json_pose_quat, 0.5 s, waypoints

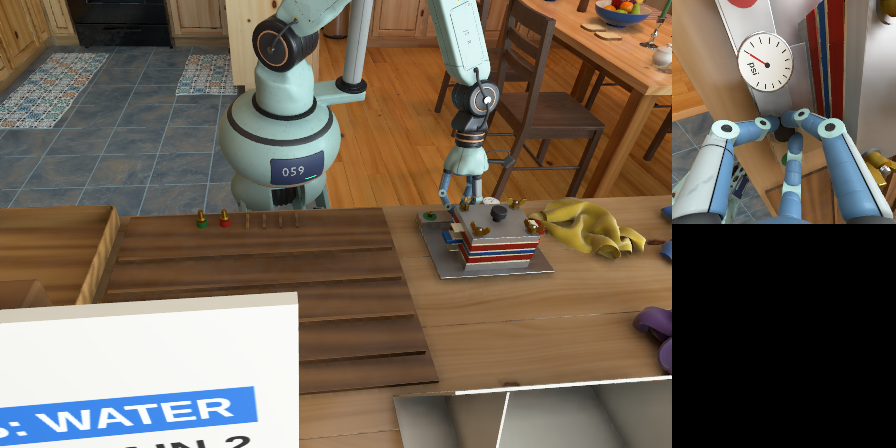R 376 284 49, 25 -6 -97, 50 -84 18, 16, tips 0 -15 144, 13 -2 144, -4 19 144. Base. Camera 1040 -329 681, -70 32 -63, 38 92 5
{"arm": {"position": [0.376, 0.284, 0.049], "rotation": [0.063, 0.954, 0.272, 0.111], "gripper": 0.016, "thumb": [0.000, -0.015, 0.144], "index": [0.013, -0.002, 0.144], "middle": [-0.004, 0.019, 0.144]}, "base": [0.000, 0.000, 0.000]}

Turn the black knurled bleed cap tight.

{"arm": {"position": [0.374, 0.280, 0.050], "rotation": [0.068, 0.954, 0.271, 0.111], "gripper": 0.034, "thumb": [0.000, -0.028, 0.145], "index": [0.027, 0.007, 0.145], "middle": [-0.018, 0.024, 0.145]}}
